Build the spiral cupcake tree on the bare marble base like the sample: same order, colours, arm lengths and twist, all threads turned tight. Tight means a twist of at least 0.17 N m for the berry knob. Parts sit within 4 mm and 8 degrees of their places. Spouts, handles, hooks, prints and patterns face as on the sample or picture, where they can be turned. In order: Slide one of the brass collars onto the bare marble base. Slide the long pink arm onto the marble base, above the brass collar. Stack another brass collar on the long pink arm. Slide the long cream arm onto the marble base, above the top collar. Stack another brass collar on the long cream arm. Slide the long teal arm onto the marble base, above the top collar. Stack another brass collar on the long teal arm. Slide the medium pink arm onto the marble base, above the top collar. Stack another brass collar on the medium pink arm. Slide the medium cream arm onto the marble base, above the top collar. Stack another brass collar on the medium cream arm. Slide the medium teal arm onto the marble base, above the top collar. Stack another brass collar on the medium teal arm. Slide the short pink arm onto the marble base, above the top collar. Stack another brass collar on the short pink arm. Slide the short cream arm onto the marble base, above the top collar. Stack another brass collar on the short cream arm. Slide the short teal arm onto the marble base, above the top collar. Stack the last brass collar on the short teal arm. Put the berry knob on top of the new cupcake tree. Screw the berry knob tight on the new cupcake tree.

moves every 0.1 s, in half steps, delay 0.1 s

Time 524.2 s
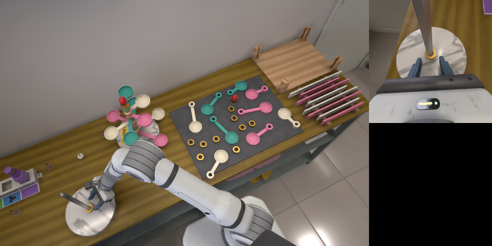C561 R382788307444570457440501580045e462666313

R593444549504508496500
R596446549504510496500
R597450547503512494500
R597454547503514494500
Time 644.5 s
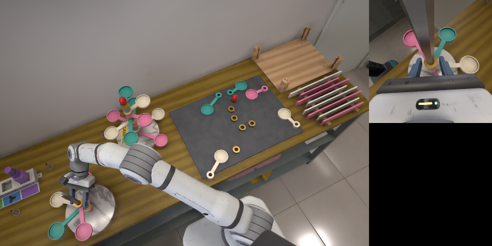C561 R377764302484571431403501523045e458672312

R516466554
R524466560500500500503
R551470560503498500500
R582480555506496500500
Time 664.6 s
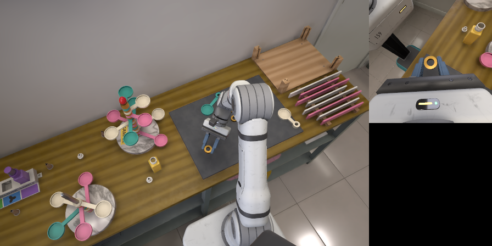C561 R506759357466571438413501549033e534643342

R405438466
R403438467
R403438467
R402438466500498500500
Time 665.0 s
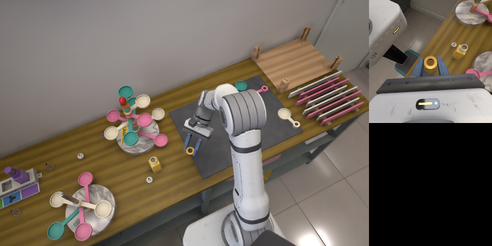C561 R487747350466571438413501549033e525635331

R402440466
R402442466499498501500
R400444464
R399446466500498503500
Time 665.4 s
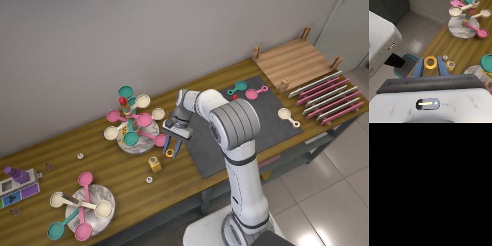C561 R468735343467571437412501547033e518631320

R399450463
R397454462500496500500
R396458460
R394462459499496501500
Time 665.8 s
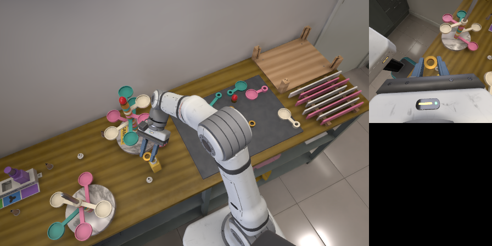C561 R450727337468571437411501546033e513629314

R393466458
R394468456499498501500
R393472455500498500500
R393474455500498500500
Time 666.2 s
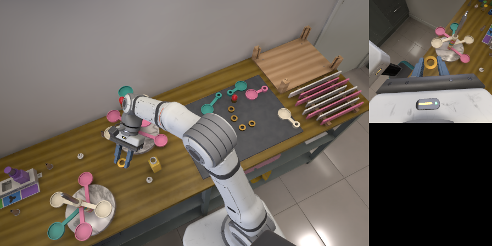C561 R429720328470571436410501543033e504631310

R393476455500496503500
R393478455
R391482454499498501500
R393486452500498500500
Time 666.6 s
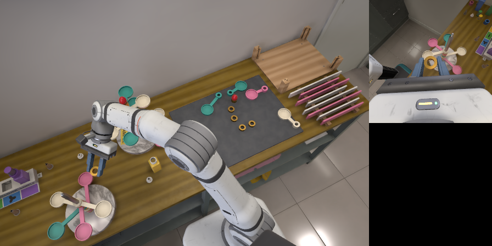C561 R405714317471571435409500541033e494635308

R393490452
R395500452
R404510454499500501500
R432524465
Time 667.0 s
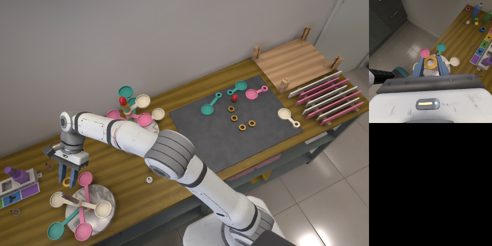C561 R384713307473571435408501540033e481642307

R462532477
R487528488
R497520495
hold
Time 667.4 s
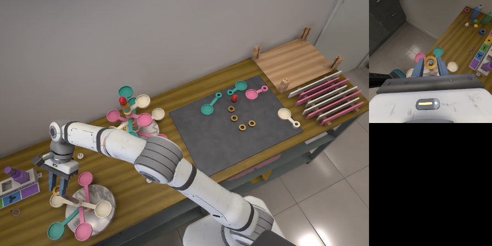C561 R377718303472570434408501540033e474648306

hold
R501500501
hold
R500500500
R500506497
R500514494
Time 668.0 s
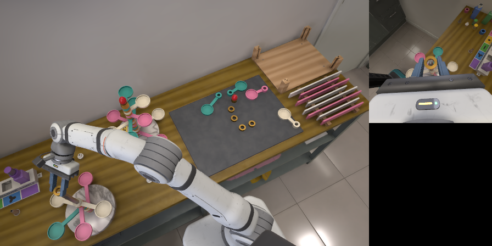C561 R377719303472570435408501540033e474648306

R498524493
R498528496
R500528497
R501526499
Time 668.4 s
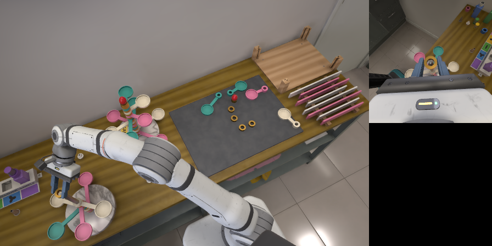C561 R376724302472570434408501540033e473650306

R500530500
R500536500
R500552500
R500570500
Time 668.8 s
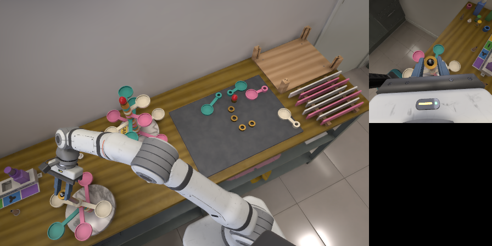C561 R376729302472570435408501540033e471651307

R500586500
R500594500
R500586500
R500568500
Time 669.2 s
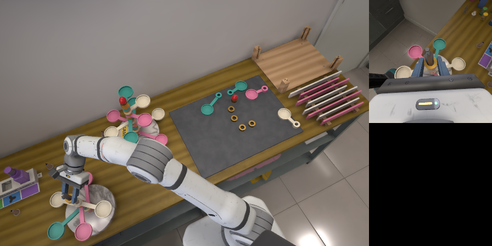C561 R376746302472570434408501540033e466657309

R500546500
R500528500
R500514500
hold
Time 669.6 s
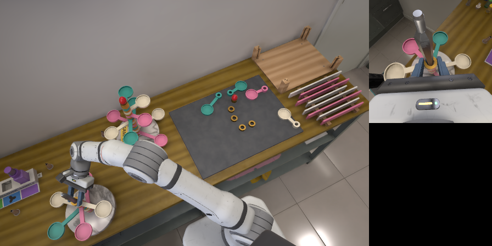C561 R376756302472570434408501540033e463663310

hold
R500500500
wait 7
R500500500500500500512
hold
hold
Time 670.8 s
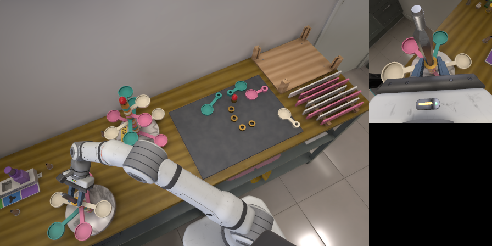C561 R376757302472570435408501540033e463663310

hold
hold
hold
R509490516
R517478534
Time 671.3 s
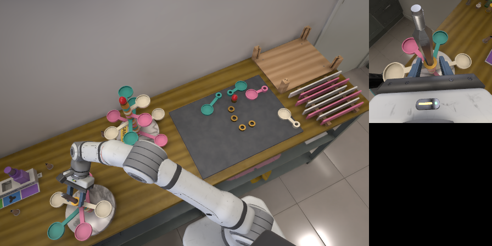C561 R376757302472570434408501540045e463663310

R527466554501498501500
R535462563503494500503
R553462569504484498500
R575466572505472497500
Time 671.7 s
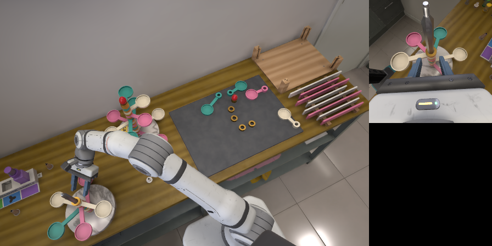C561 R382750312474571435407500537045e467660314

R592470574508464497500
R597476571510460498500
R599480567510458498500
R597482566510458498500
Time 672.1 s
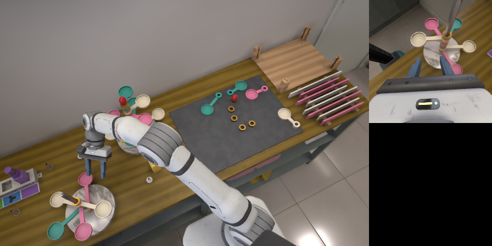C561 R400745327490575434401499514048e473657320

R597484566510458498500
R597486563508458500500
R597486563508458500500
R598488564508458500500
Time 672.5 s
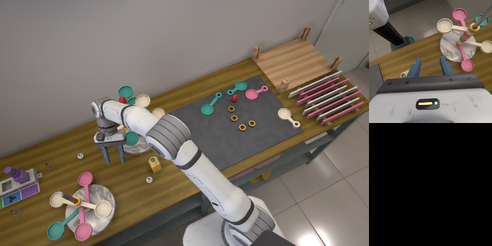C561 R419741340508579439401499486048e479654324

R599490567507458501500
R596492567507458501500
R596492570507456501500
R596496573507456501500
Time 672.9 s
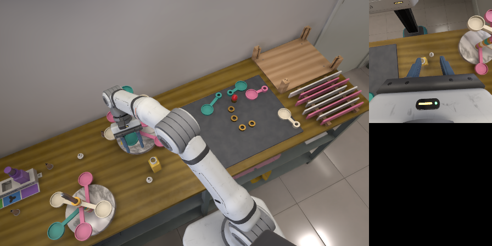C561 R438739353523582447409500459048e485651327

R596498575506456503500
R596502578503458503500
R595504580501458501500
R592510583503456500500
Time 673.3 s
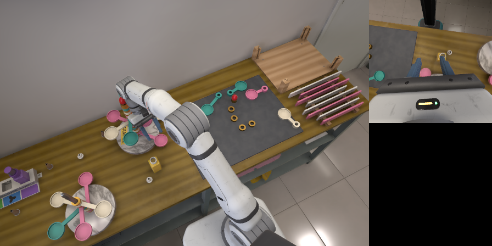C561 R457739368535584458424499435048e491649330

R588514584501456499500
R587518586500456497500
R584522589500458497500
R581526589500458497500
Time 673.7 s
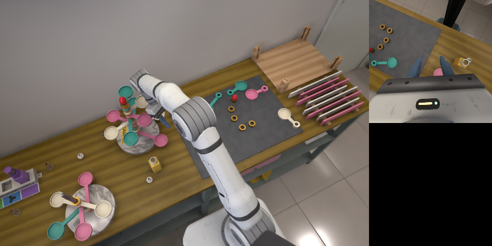C561 R474742385546583470446499416048e496650335

R579530589498456496500
R577534591498456493500
R574536591498458493500
R573538589501458493500
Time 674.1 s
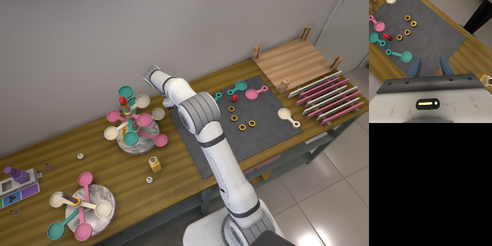C561 R490748403555582483472499404048e499654342

R571540588501456493500
R569542588501456493500
R567544590501458493500
R567548590502458491500
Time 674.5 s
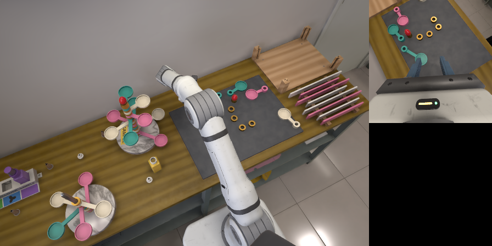C561 R503754418561579498497499400048e503659349

R566550588502458491500
R564552587502456491500
R563558589504458493500
R563562586505458491500
